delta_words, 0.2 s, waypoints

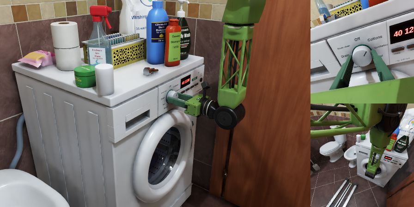R 75 438 1009, -80 -1 60, 60 3 80, 49. Camera 1188, 0 42 91, 100 -1 0

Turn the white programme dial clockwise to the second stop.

R down 1 near 1 tipaway 28 tipright 22 close 8
